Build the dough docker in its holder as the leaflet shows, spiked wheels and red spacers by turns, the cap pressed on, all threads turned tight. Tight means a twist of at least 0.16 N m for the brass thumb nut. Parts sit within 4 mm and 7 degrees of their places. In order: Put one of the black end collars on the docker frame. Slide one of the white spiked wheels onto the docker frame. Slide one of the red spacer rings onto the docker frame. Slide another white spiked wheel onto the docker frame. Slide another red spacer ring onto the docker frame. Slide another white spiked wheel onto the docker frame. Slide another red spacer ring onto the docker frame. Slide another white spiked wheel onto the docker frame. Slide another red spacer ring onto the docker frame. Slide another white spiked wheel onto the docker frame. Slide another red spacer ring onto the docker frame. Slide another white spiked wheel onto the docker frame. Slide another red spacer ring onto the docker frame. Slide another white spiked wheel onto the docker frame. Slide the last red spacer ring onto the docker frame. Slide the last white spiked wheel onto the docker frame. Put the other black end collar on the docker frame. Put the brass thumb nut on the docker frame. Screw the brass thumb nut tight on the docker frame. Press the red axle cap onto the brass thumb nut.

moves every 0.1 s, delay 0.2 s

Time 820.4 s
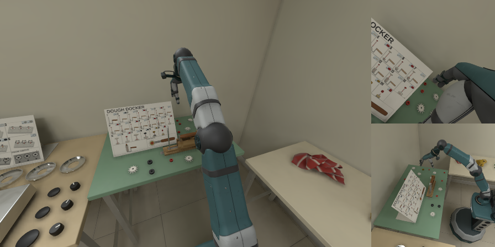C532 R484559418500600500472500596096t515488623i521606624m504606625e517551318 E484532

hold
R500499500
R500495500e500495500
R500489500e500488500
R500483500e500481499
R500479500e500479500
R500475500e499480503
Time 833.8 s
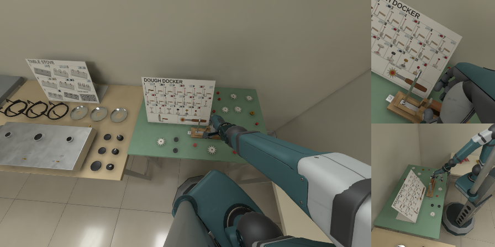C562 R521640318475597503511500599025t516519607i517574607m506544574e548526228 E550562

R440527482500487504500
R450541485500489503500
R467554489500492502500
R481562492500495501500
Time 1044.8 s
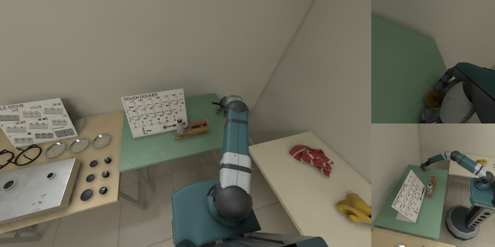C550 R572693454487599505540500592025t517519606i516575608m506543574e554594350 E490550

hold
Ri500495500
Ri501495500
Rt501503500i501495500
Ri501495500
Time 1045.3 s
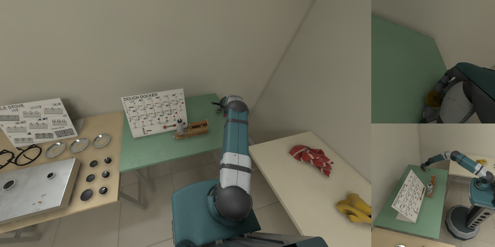C550 R572693454487599505540500592019t517523606i517570608m506543574e554594350 E490550

Rt500501500i500499500
Ri500497498
Rt500504498i501495497m500500497
Rt500506498i501493497
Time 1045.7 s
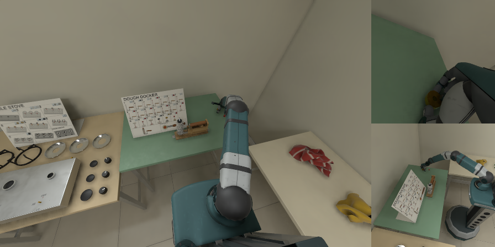C550 R572693454487599505540500592016t517524607i518566608m506543574e554594350 E490550

Rm500500497
Rt500506498i501492497m500500497
Rm500500497
Rt500506498m500500497
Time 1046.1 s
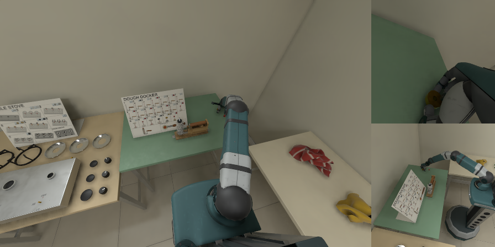C550 R572693454487599505540500592014t517526606i517565607m506543571e554594350 E490550

Rt500505498i501493498m500500497
R500498500t500501499i501496499m500500497
R499488499
R495476495500499500500m500501498
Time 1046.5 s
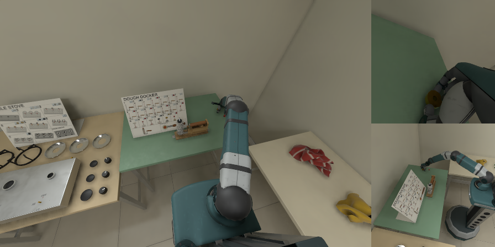C550 R572693454487599505540500592013t517527607i517566608m506544567e554594350 E490550

R482470482500498500500m500501499
R468471468500496500500
R459472459500495500500t500503499i501494498
R455472456500494500500
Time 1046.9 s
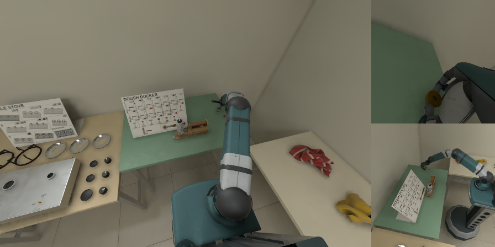C550 R567684449487599506538500592014t517526606i518566608m506544564e551580346 E490550

R455472456499493500500t500504498i501493497m500500499
R455473456499493500500t500505498i501492497
R454473456499493500500t500506497
R453473456499492500500
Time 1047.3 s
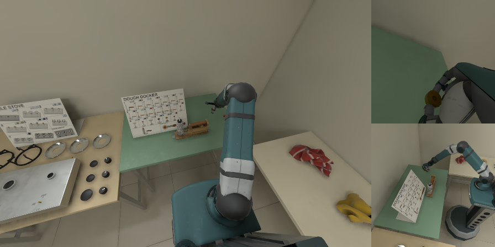C550 R552674434487599506531499595014t518526607i518566608m506545564e545564338 E490550

R453473456498492500500i501492496
R454473456498491500500m500501499
R454473457499491500500
R453473456499490500500
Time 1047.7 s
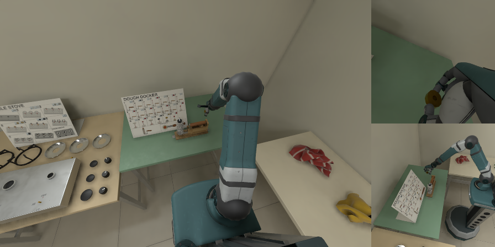C550 R534663416487599504521499598013t518527606i518566608m506544563e537548323 E490550

R452473456499490500500
R452473456499489500500
R453473457499489500500
R455475459499489500500
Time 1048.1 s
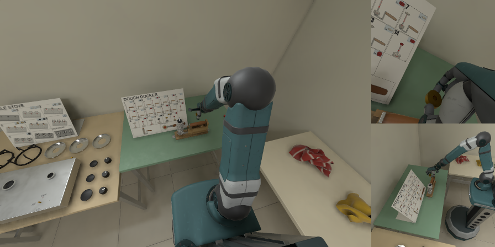C550 R517652398487599502507499600014t518527606i517566608m506545562e532537306 E490550

R463480466499490500500
R473486476499493500500
R484493487
hold
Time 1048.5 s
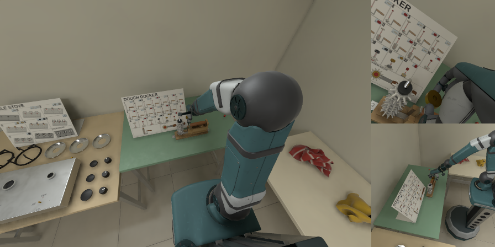C550 R501642382487599500492499600014t518527606i517566608m506545562e530531290 E490550

R496499499
R498499500500500500500
R497500501500499500500
R490500507500498500500
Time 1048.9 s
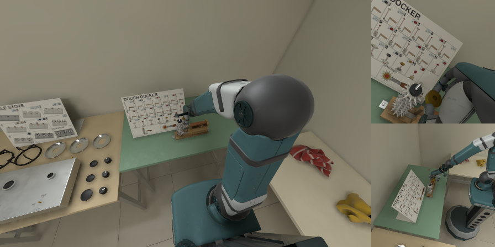C550 R497640378486599499489500599014t518527606i517566608m506545562e530531287 E490550

R482500514500497500500
R479502516500497500500
R481504515500497500500
R488506509
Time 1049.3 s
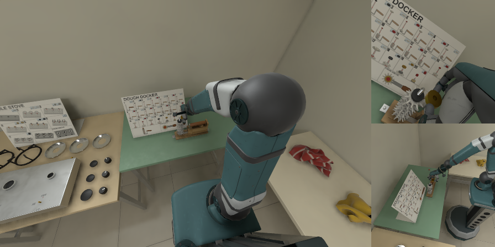C550 R492640382486599498486500599014t518527606i517566608m506545562e528532292 E490550

R495508504t499505498
R499509500
R499508499
hold
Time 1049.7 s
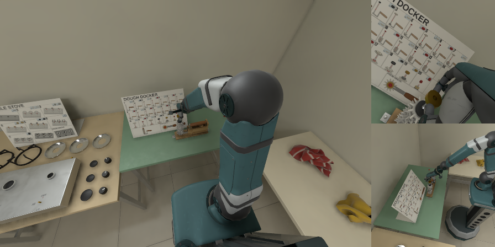C550 R488643385486599498484500599014t518527606i517566608m506545562e526533296 E490550

R500502500
Rt499503499i501493498
Rt499501499i501495499
R500501500m500499501
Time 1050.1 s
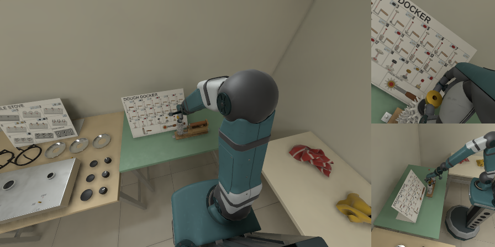C550 R488645385486599498484500599014t517527606i517566608m506545562e525534297 E490550

R500504500i501495498m500499502
R500508500
R500510500
R500510500
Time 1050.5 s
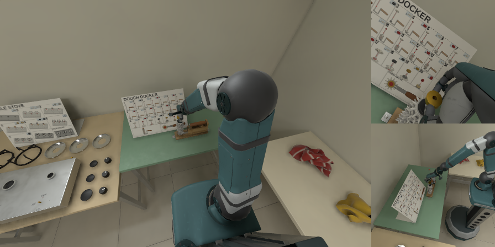C550 R488646385486599498484500599014t516526607i517566609m506544564e525534298 E490550

R500506500
hold
Ri501494498m500500501
Rt500502499m500501500
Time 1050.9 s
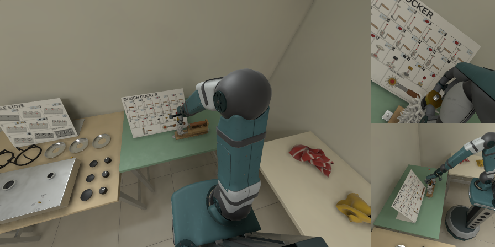C550 R488649385486599498484500599014t516526606i517566608m506544564e524535300 E490550

R500500500500501501500t500504498i501492497m500500499
R500500500500504503500
R500501500499509507500t501505498i502491496m500500499
R500501500499515512500
R501501499500519516500
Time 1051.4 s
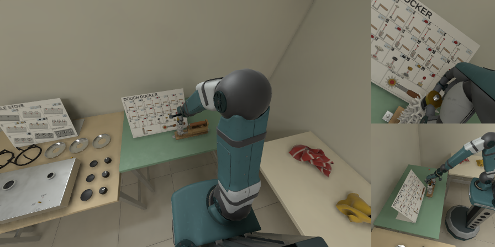C550 R488649385483599498488500599013t516527606i517566608m506545564e525535300 E490550

R501501499501521519500t501505498m500500499
R501501499503521521500
R501501499504520522500
R501501499505517521500
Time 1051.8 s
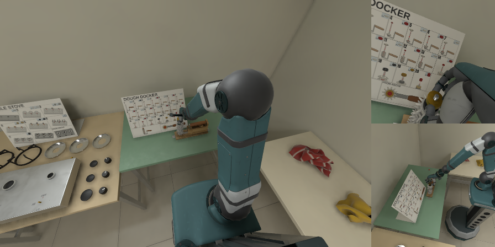C550 R487649385461592506515500599013t516527606i518565608m506545563e525535299 E490550

R501501500505513517500
R500501500505509513500
hold
R500500500i500492497
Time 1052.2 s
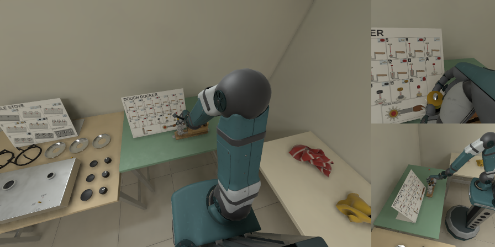C550 R486648386441577523536500593013t516527606i518565608m506545563e524536302 E490550

R501500500500500500500t502504499
Rt502502499i501494497
Rt501501500i501496499
Rt499500500i500498500
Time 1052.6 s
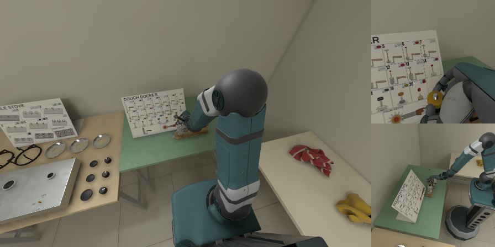C550 R486648386438574526539500592013t516527606i517566608m506545563e524536302 E490550

Rt499499500i500501500
Rt499497499i500503499
Rt499495501i499504499
Rt500494500i499506499m500499505
Rt500497500i499504500m500499506
